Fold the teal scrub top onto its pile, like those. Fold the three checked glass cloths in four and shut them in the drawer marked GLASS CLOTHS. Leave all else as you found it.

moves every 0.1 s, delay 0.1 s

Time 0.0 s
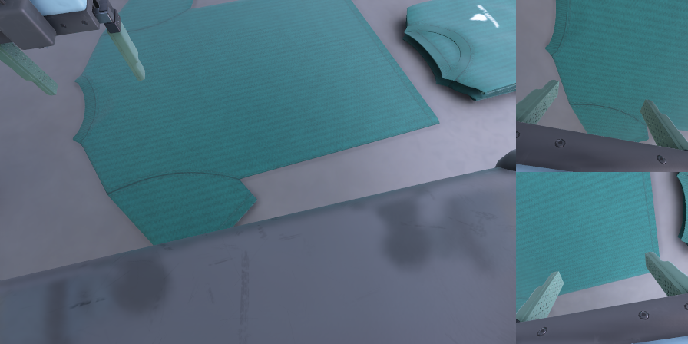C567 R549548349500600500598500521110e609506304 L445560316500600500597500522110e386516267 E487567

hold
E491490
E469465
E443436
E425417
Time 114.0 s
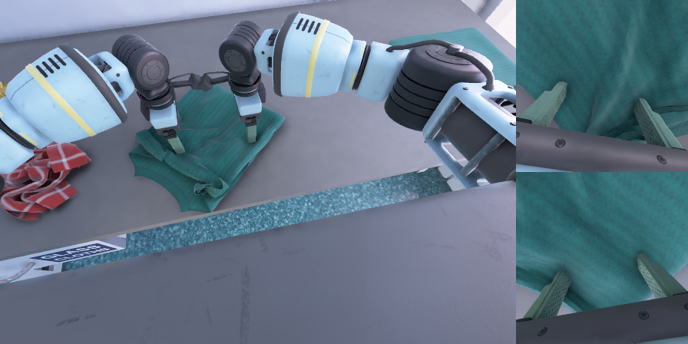C563 R496620353500600499472501596090e563556318 L451619342500600501528501404090e403560281 E488563

R498502508501488500500 L504502490499488500500
R498501508501489500500 L504502490499488500500
R497502508501489500500 L505502490499488500500
R496502508501488500500 L506502490499488500500
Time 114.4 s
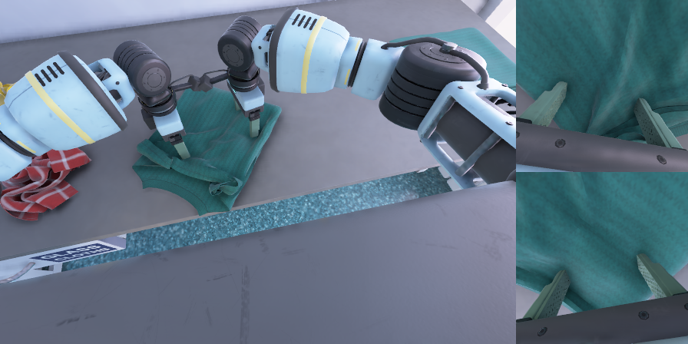C563 R495620357500600500455500589090e560556318 L452619338499600501545501411090e402562280 E488563

R496502508500488500500 L506502489500488499500
R496502507500489500500 L506502490500489499500
R496501506501489500500 L506502490499489500500
R496501506501488500500 L507502490499488500500
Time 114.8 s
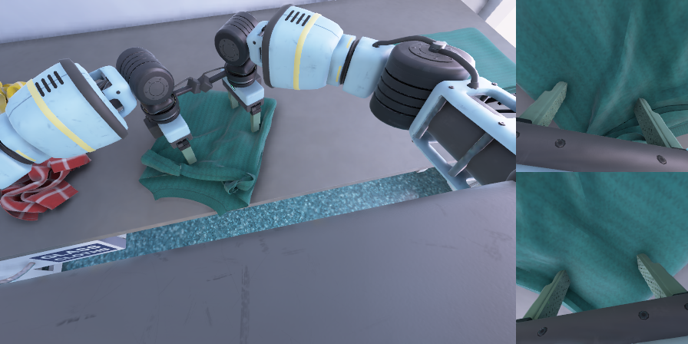C563 R494620360500600499440501580090e556555318 L455620334500600501560501420090e401564279 E488563

R495502506501488500500 L507502490499488500500
R494502506501489501500 L507502491499488499500
R494501506501489501500 L508502491499489499500
R494501505501488500500 L508502491500489500500
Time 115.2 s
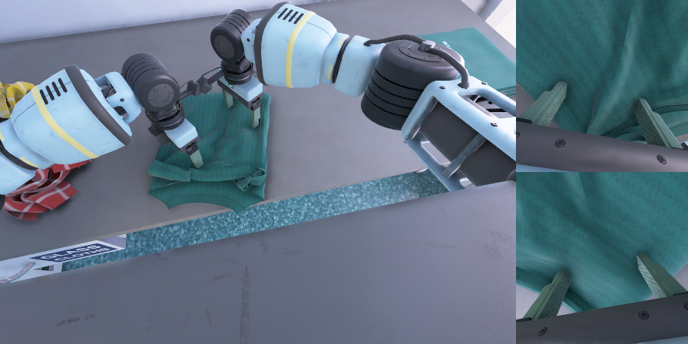C563 R492620362500600499429501570090e553555318 L457620330500600500572501430090e401565278 E488563

R493502504501488500500 L509502491500488500500
R492502504501488501500 L509502491499488499500
R493501504500490501500 L508502493499490499500
R496501503500495500500 L505502496499494500500
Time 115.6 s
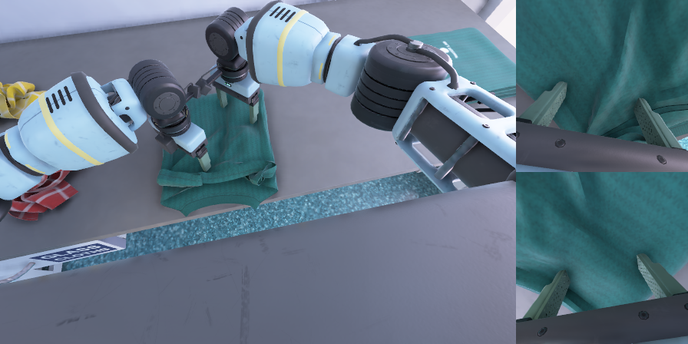C563 R489620364500600499416500554090e548555317 L461620326500600500584501445090e402567278 E488563

R498502501501498500500
hold
hold
hold
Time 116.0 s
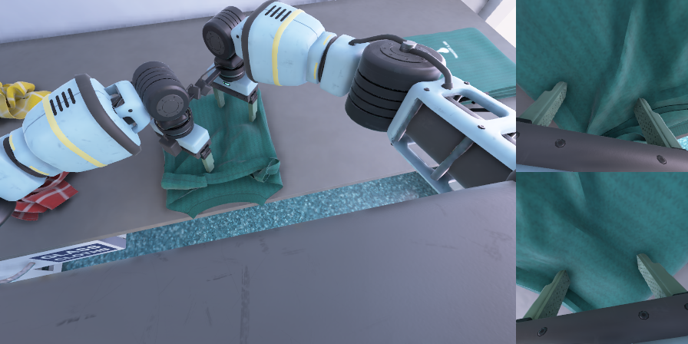C563 R489620364501600500414501551090e547554317 L462620326499600500586501448090e402568278 E488563

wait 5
R500502497 L501502496
R501502491 L503502490
R502502486500501501500 L504502486
R502502484 L503502485500500499500
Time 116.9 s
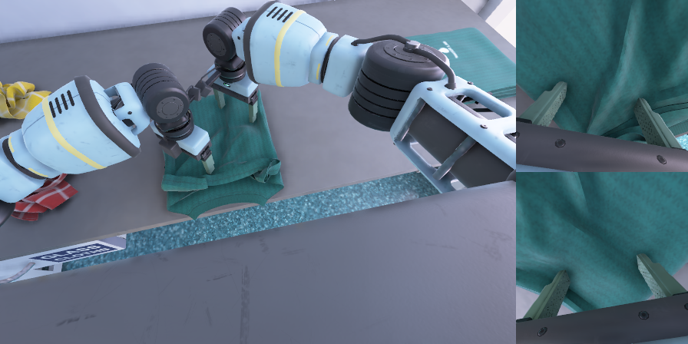C563 R489620362501600500414500551090e551555317 L463620323499600500586501448090e401568277 E488563

R502502484 L503502485
R503502485 L503502485
R503502485 L503502484
R503502484 L503502484
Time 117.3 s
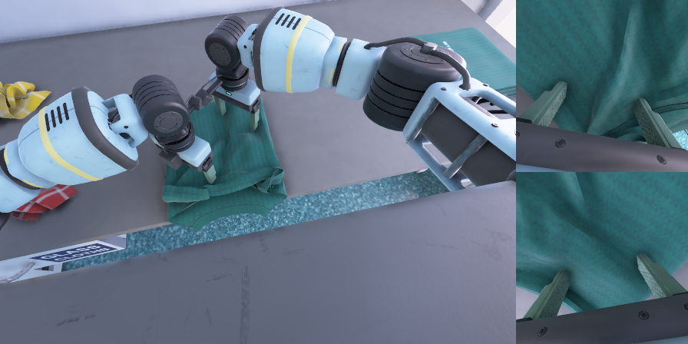C563 R490620356500600500415500552090e557556318 L464620317500600501586501448090e399570275 E488563

R502502484 L504502484499501499500
R503502484 L504502485
R503502484 L503502485
R503502485500501501500 L503502484
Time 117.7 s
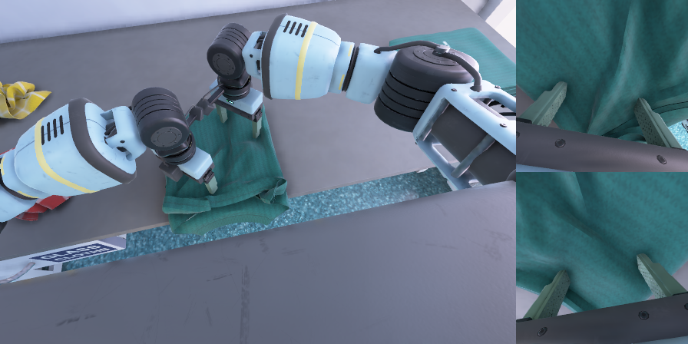C563 R492620349500600500415500552090e562557318 L466620310500600501585500448090e398571273 E488563

R502502484 L503502484
R502502484 L503502485
R502502488 L503502488499500499500
R501502494
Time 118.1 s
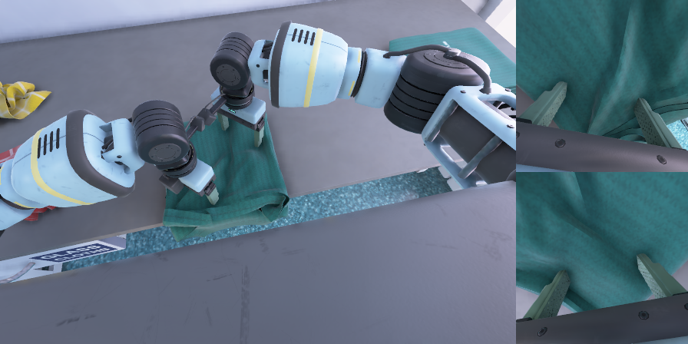C563 R492620343500600500415499552090e565558318 L467620304500600501585500448090e397573271 E488563

hold
hold
hold
hold
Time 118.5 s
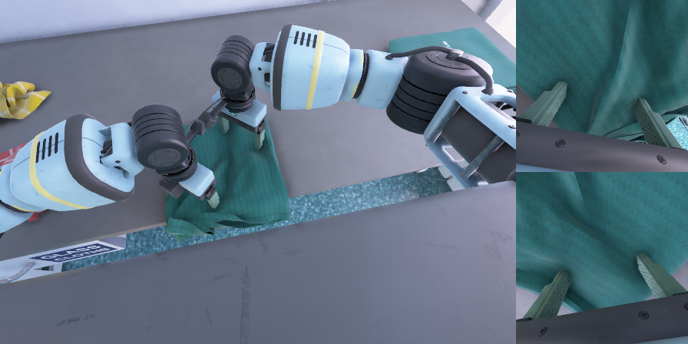C563 R493620342500600500415500552090e565558318 L467620303501600500585500448090e397573271 E488563

hold
hold
R501482499
R502464499501501501500
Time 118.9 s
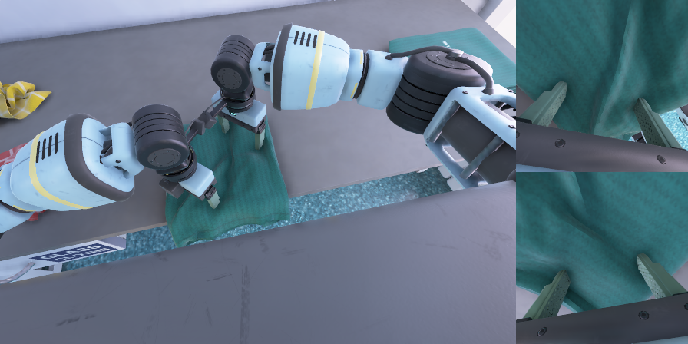C563 R493619342500600500415500552090e566557318 L467620303501600500585500448090e397573271 E488563

R503464501503504502500
R504475502505508503500
R507480505507511505500
R509483506507513505500e520491500
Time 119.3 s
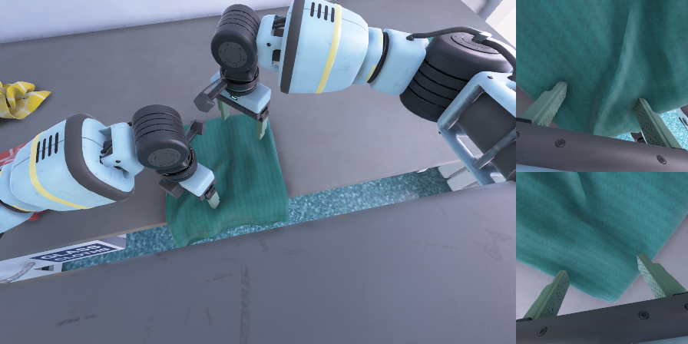C563 R495605343496600506420493559090e572552319 L467620303501600500585500448090e397573271 E488563

R513485507507513505500
R516486508508513505500
R519488510508513505500
R522489511508513505500
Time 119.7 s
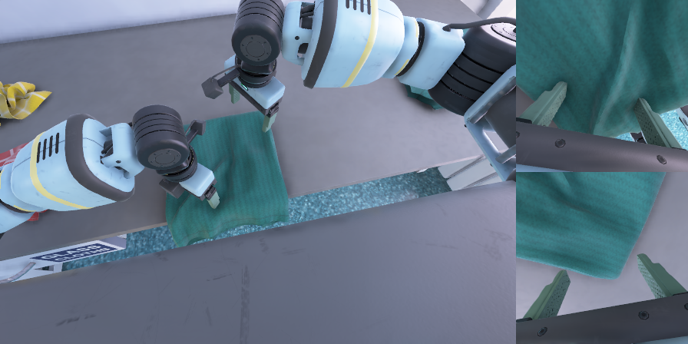C563 R501599346491598520434479572090e582550318 L467620303501600500585500448090e397573271 E488563

R525491512508513505500
R528492514508513505500
R531493515508513505500
R534494516508513505500
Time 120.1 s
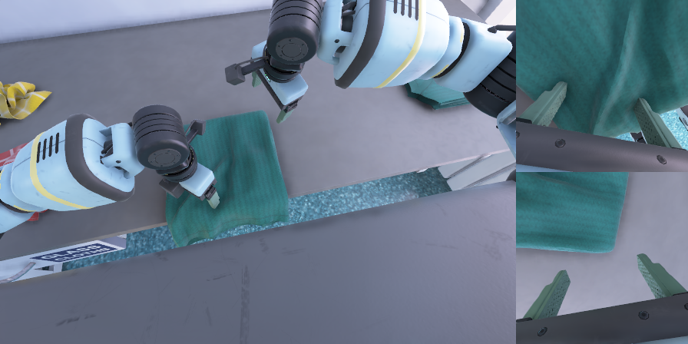C563 R512595352489593534452465580090e595550315 L467620303501600500585500448090e397573271 E488563

R537496517508513505500
R536498516508512505500e530498486
R523499510505507503500
hold
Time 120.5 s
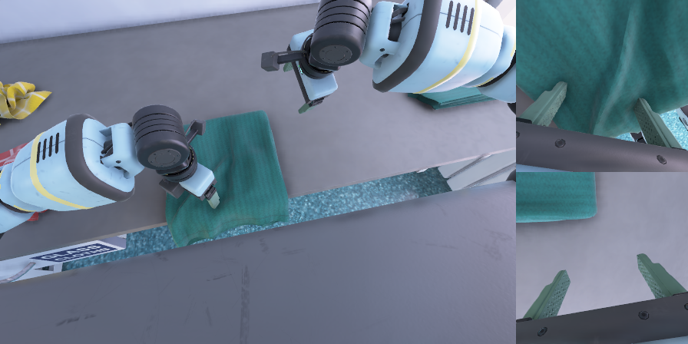C563 R528593358489588547470452583090e607549309 L467620303500600500585500448090e397573271 E488563

hold
R499500500
hold
hold
hold
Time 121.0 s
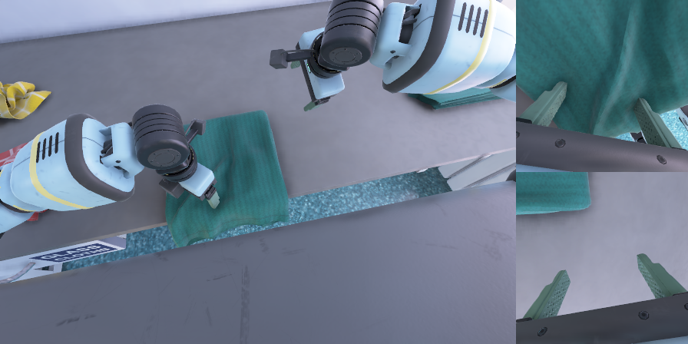C563 R528593358489588547470452582090e607549309 L467620303500600500585500448090e397573271 E488563

L500502501
L500502502 B498500500
L500502503 B496500500
L499502504 B495500500
L499502506 B495500500
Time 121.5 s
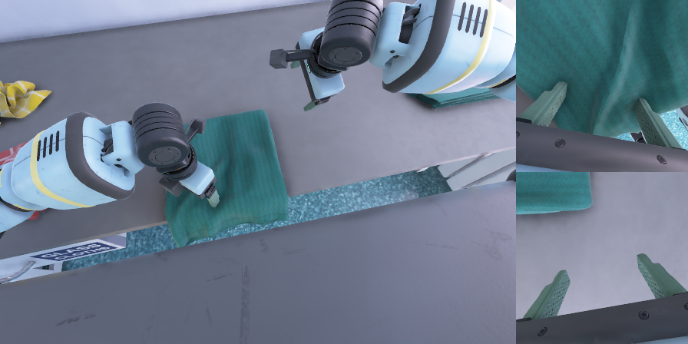C563 R528593358489588547470452582090e607549310 L467620304500600500585500448090e397573272 E488563

L499502507 B494500500
L499502508 B492501500
L499502509 B491501500
L499502510 B490500500
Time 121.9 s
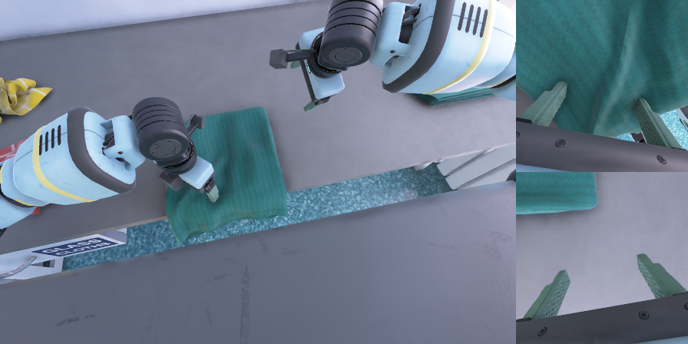C563 R528593358489588547470452583090e607549310 L466620307500600500585500448090e398572273 E488563

L498502511 B489500500
L498502512 B489501500
L498502513 B488501500
L498502514 B487500500
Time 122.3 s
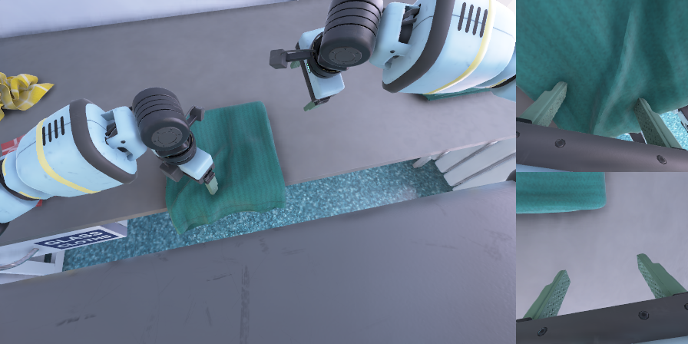C563 R528593358489588547470452582090e607549309 L465620313501600500585500448090e399571274 E488563

L498502514 B486500500
L498502515 B485501500
L498502516 B485501500
L498502516 B485501500
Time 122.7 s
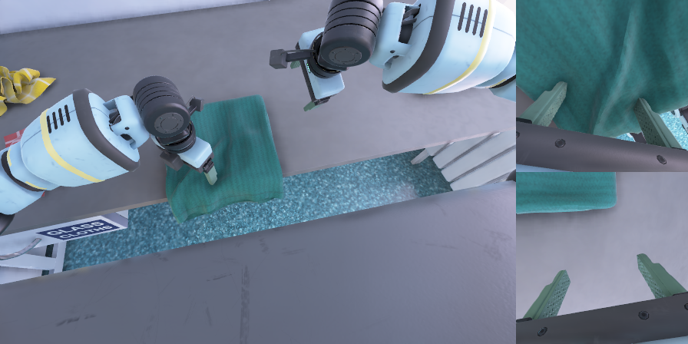C563 R528593358489588547470452582090e607549309 L464620319501600500585500448090e401570276 E488563

L498502517 B484501500
L497502517 B484500500
L497502517 B483500500
L498502518 B483501500
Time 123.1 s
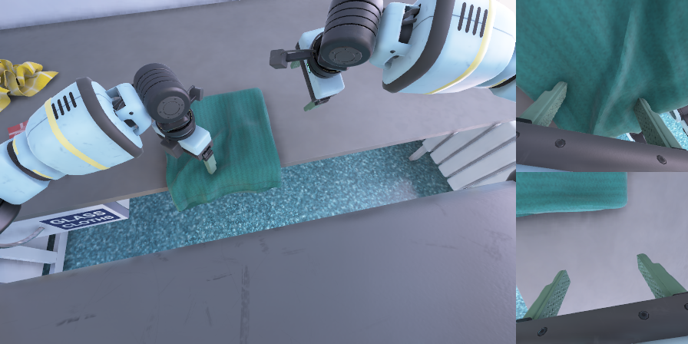C563 R528593358489588547470452582090e607549309 L463620327501600500585499448090e403569278 E488563

L497502517 B483501499
L497502517 B484501499
L498502518 B484501500
L498503518500500500500e508494507 B483500500
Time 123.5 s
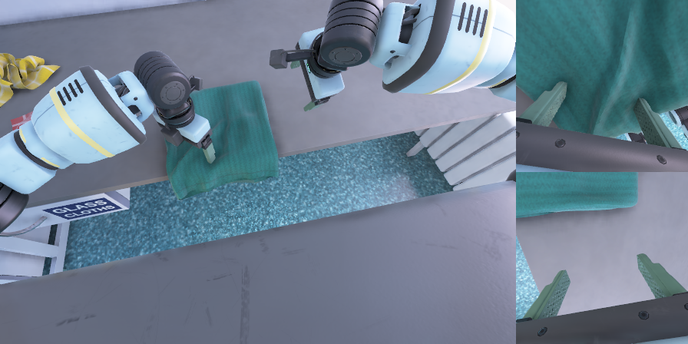C563 R528593358489588547470452582090e607549309 L462620334501600500585499448090e407568280 E488563

L497502517 B483500500
L498502516 B484501500
L498503516 B485501500
L498502516 B485501500
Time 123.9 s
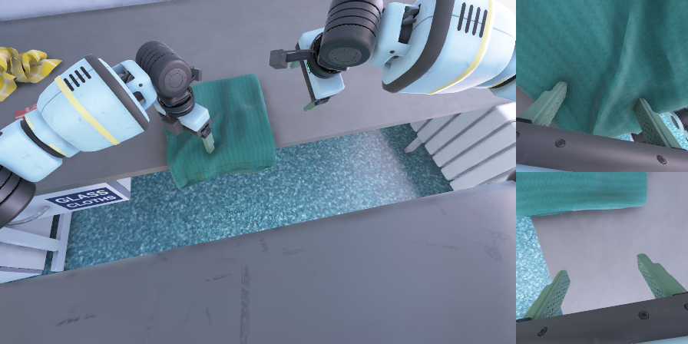C563 R528593358489588547470452582090e607549310 L461620340500600500585500448090e409566283 E488563

L498502515 B486500500
L498502514 B486500500
L498502514 B487501500
L498502513 B487501500
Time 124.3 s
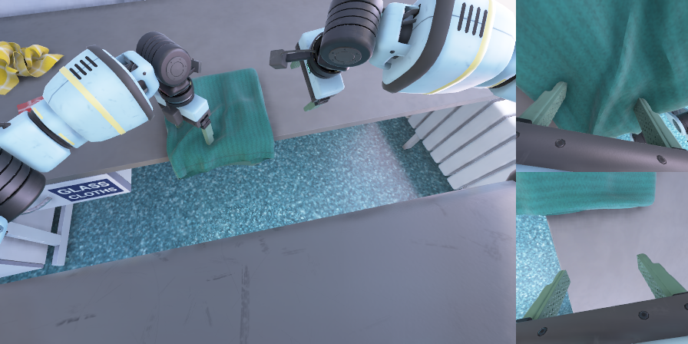C563 R528593358489588547470452582090e607549309 L460620347500600500585500448090e414564285 E488563

L498502512 B488500500
L499502512 B489500500
L499502511 B491501500
L499502509 B492501500
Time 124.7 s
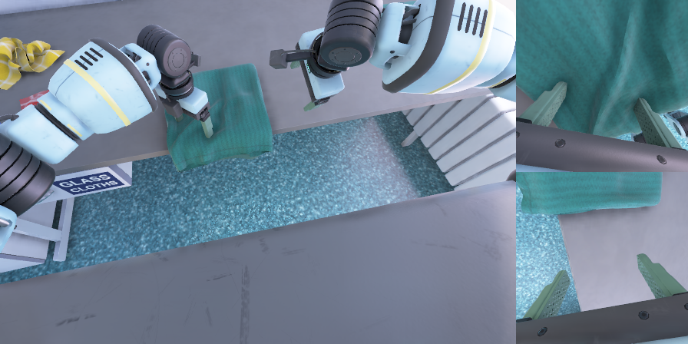C563 R528593358489588547470452582090e607549309 L459620352500600500585500448090e417563287 E488563

L499502508 B492500500
L499502508 B493500500
L499502506 B494500500
L499502505 B496500500
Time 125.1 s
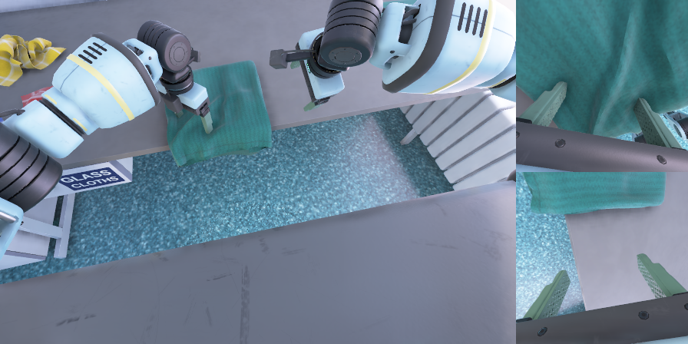C563 R528593358489588547470452582090e607549309 L459620355500600500586500448090e420562288 E488563

L500502504 B497500500
B498500500
L500502502
hold
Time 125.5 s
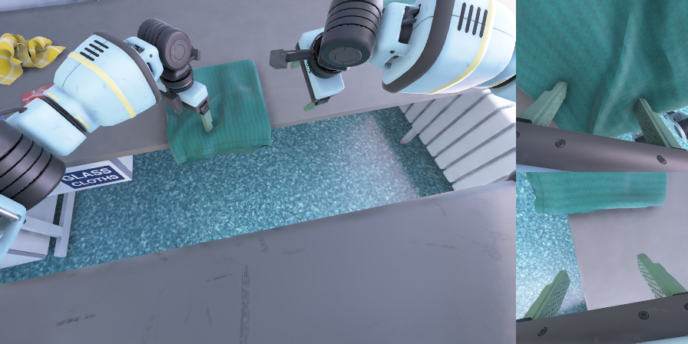C563 R528593358489588547470452582090e607549309 L459620356500600500585500448090e421562289 E488563

hold
hold
hold
R501500491506501502500 L500500500500500500500
R501501482512503505500
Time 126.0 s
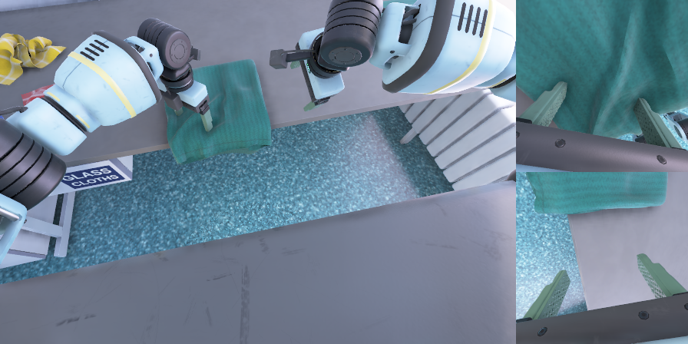C563 R528592358489587548470451582090e608550308 L459620356500600500586500448090e421562289 E488563

R501502479514504506500
R499502480514503506500
R497504482514503506500
R497505484514504506500
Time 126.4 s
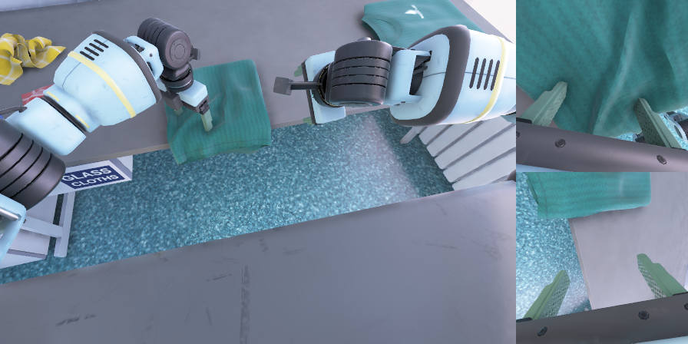C563 R528593349485573566479432571090e613555304 L459620356500600500586500448090e421562289 E488563

R497505486514504506500
R495506487514503505500
R493508488515501504500
R492510489516501504500e493520496
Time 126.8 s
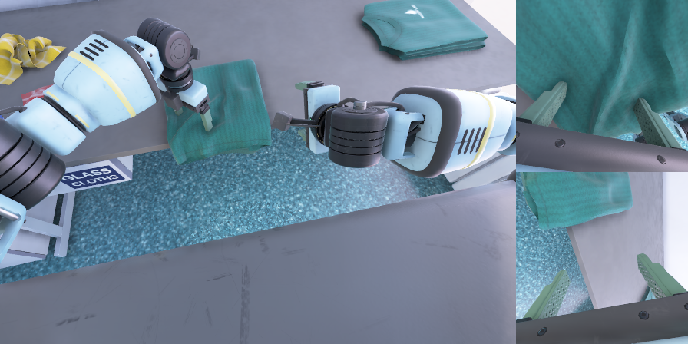C563 R527595343484559579488419557090e612562302 L459619356500600500586500448090e421562289 E488563

R490514490516500504500
R488517491515500503500
R486521490515500503500
R485524490516500503500
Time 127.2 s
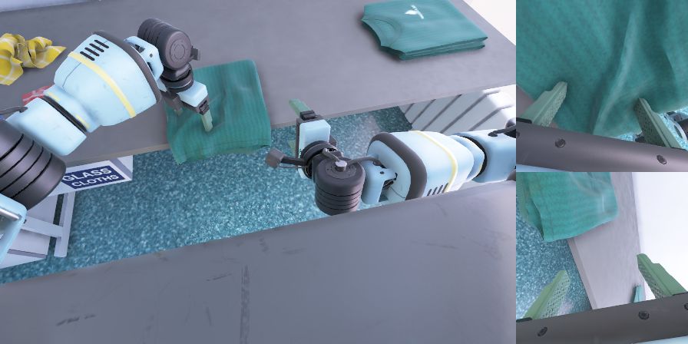C563 R522603338481535592493406534090e606575299 L458620356500600500586500448090e421562289 E488563

R483527491516500503500
R481529492515500504500e473528494
R479531492515500504500e469528493
R479530493515500503500e469526491
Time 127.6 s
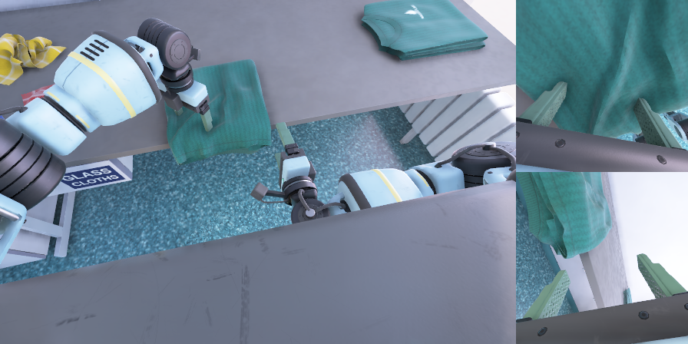C563 R514615334480511597498401511090e594588296 L459620356500600500586500448090e421562289 E488563

R487519496509500502500
hold
hold
hold
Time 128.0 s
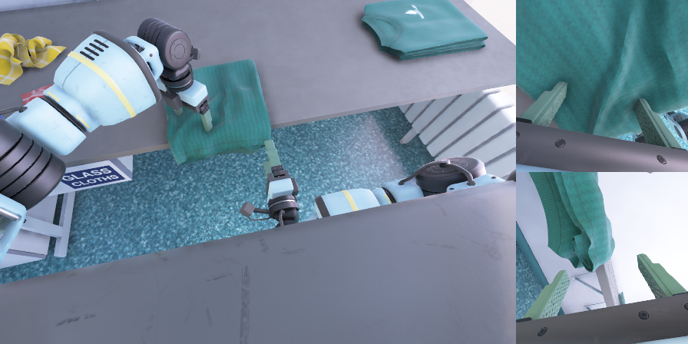C563 R509622333480500598500400500090e589592294 L459620356500600500586500448090e421562289 E488563

hold
hold
R500500501
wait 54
R498512501507500501506
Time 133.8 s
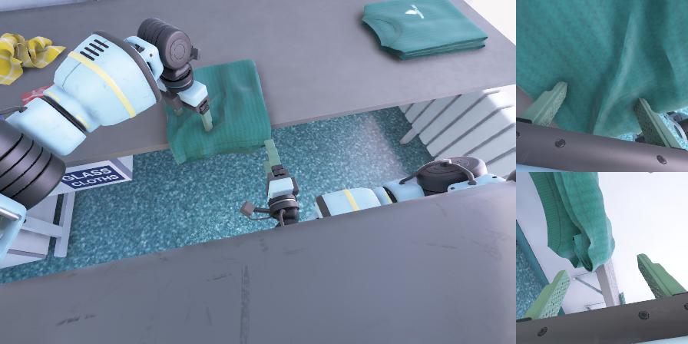C563 R509622333480500598500400500090e589592294 L459620356500600500586500448090e421562289 E488563

R497523502513500502512
R496524503515500503500
R496517506515500504506
R497512507515500503500
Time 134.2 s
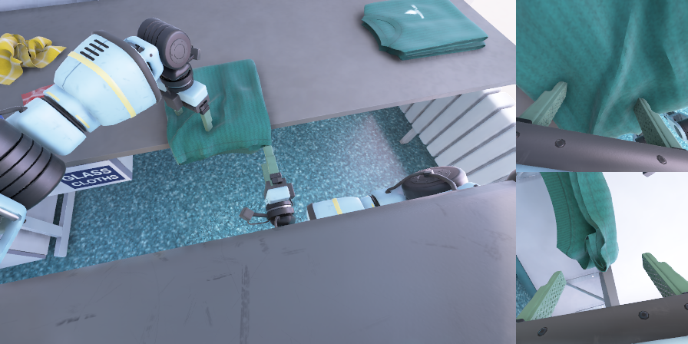C563 R508630334480481596504402481108e581599290 L459620356500600500586500448090e421562289 E488563

R497508508514500503500
R496501510512500503500
R496496513510500502500e482500503
R496492519507500501500
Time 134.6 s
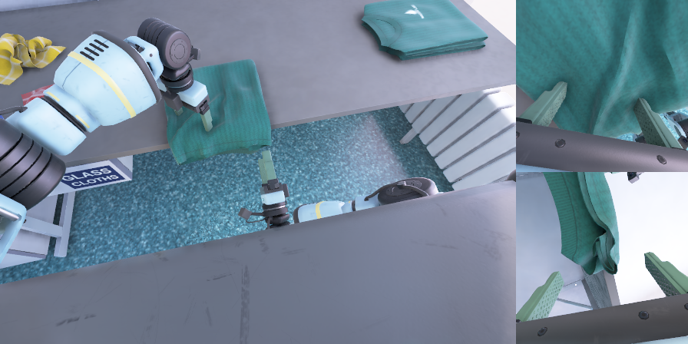C563 R506632338481461590508408461108e572601288 L459620356500600500586500448090e421562289 E488563

R495488524506500501500
R495486525504501501500
R495485523503500501500
R496484521
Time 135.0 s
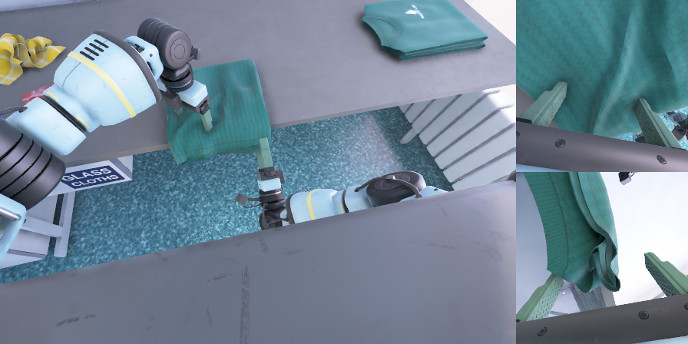C563 R504626348482453586509412454108e568599292 L459620356500600500586500448090e421561289 E488563

R497484518
R498489511
hold
hold
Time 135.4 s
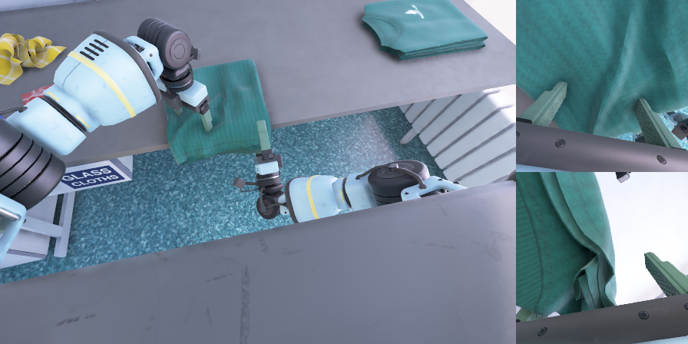C563 R503621354482452586510412453108e568596294 L459620356500600500586500448090e421562289 E488563

hold
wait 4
R501498495
R502495490500501500497
R502495489
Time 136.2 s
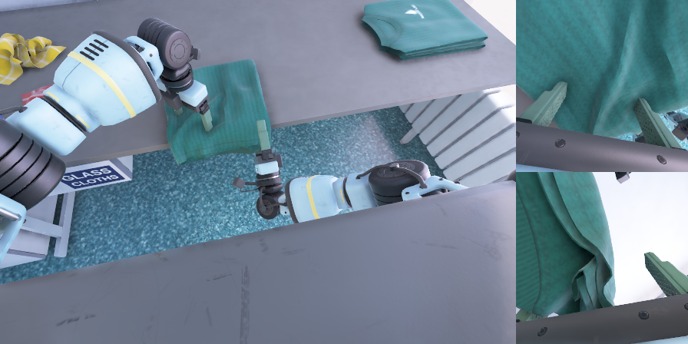C563 R504620353482452586510412453108e570596294 L459620356500600500586500448090e421561289 E488563

R502497490500500500489
R502500491
R502501492500500500490e501499501
R501501494
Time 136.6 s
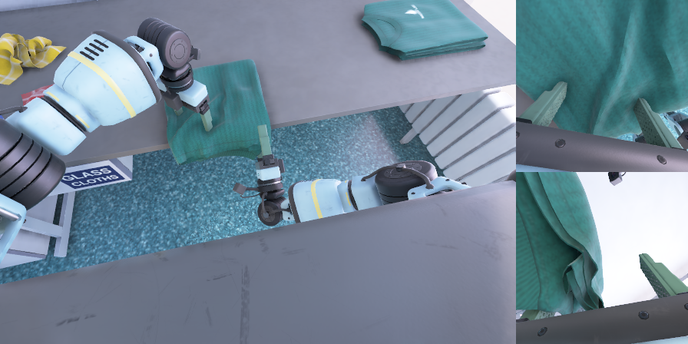C563 R504620348483452586509412453089e572596294 L459620356500600500586500448090e421561289 E488563

R500501496500500500487
R500502498498500499500
R500501500496500499488
R500499502495500499500
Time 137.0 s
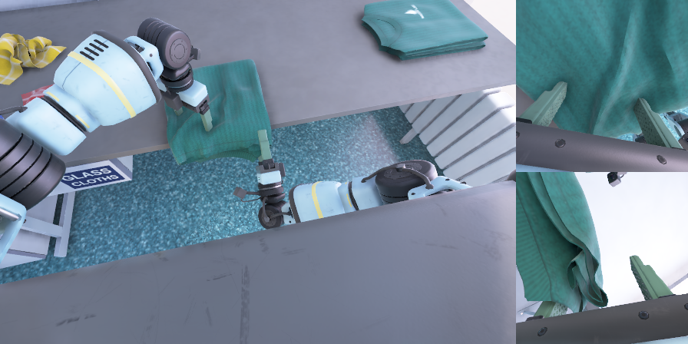C563 R505620347482454587509411455066e573596294 L459620356500600500586500448090e421562289 E488563

R499498504495500499488
R499498506495500499500
R499497506496500499500
R499498504497500499500
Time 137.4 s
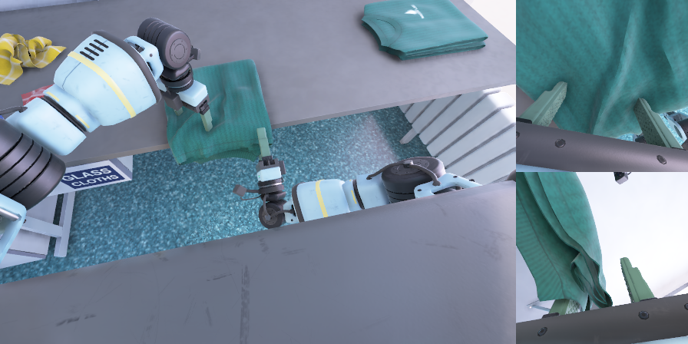C563 R504619349482461590507408462048e576594296 L459620356500600500586500448090e421562289 E488563

hold
hold
hold
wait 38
R500502501499500500488
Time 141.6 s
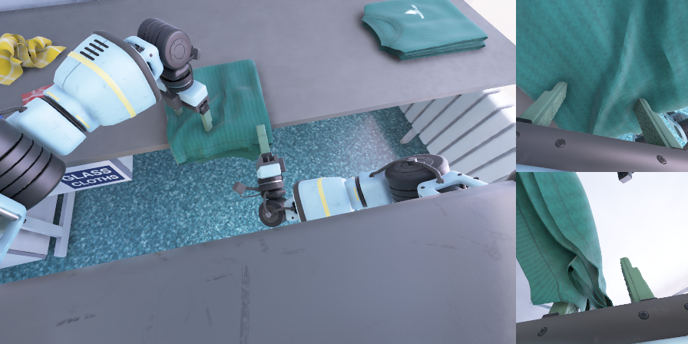C563 R504619349481463591507407464048e576594296 L459620356500600500586500448090e421562289 E488563

R500504503498500500476
R500505503498500500500
R500505502497500500483
R500504502497500499500
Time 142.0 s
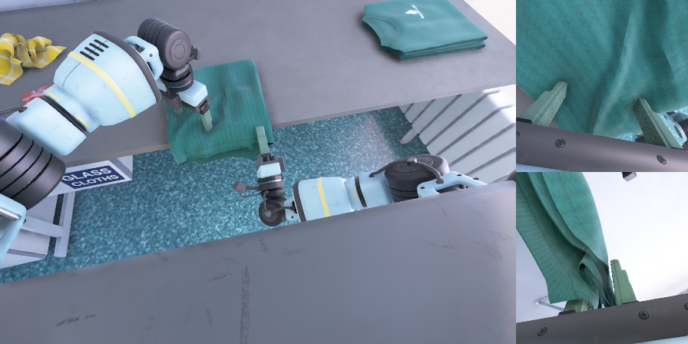C563 R504621350481466592507406467012e576594296 L459620356500600500586500448090e421562289 E488563

R500503502498499499494
R500502502498499500494
R500502501497500500500
hold
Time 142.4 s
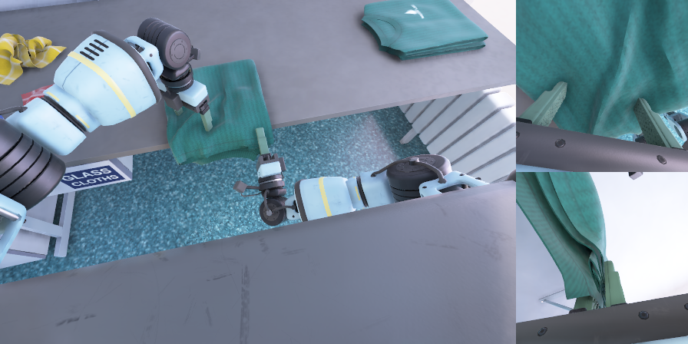C563 R504622351480469593507405470009e577594296 L459620356500600500586500448090e421562289 E488563

hold
hold
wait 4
L499482500
L497464500500501500500
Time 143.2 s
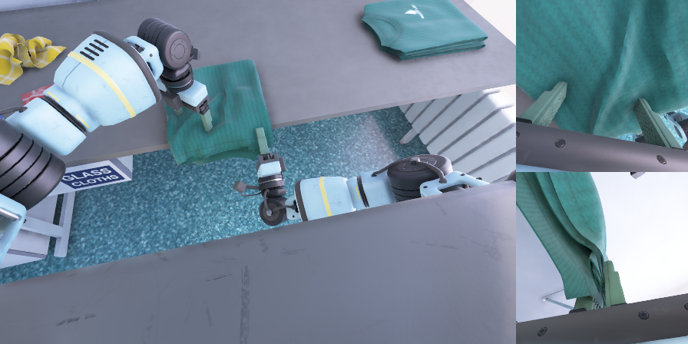C563 R504622351481470593506405471009e577594296 L459619356500600500586500448090e421562289 E488563

L495466501504505502500
L494480499507509505503
L492486497509511507500
L491487494510512507500
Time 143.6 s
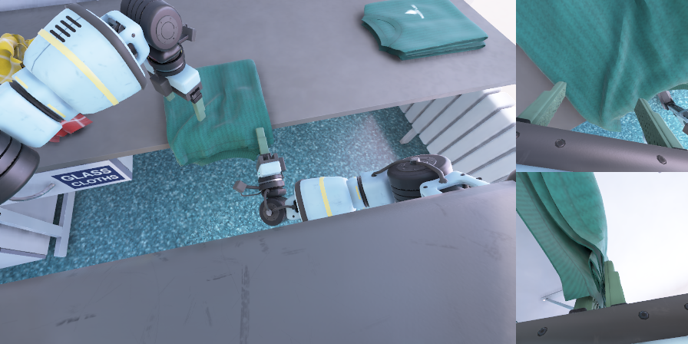C563 R504622351481470593506405471009e577594296 L456606355494599510579511439093e413556288 E488563

L490488492510512507500
L489488490509511507500
L489489488509511507500
L489490487509512507500
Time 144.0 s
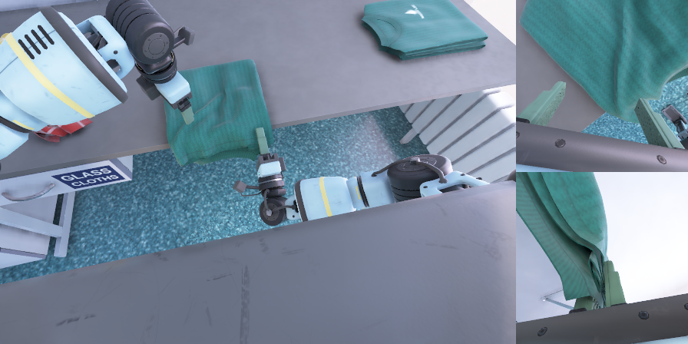C563 R504622351481470593506405471009e577594296 L451600351487595527565529429093e403555283 E488563

L489491486509512506503e475494486
L489492485509511506500
L490493484509511507500
L491494483509512507500
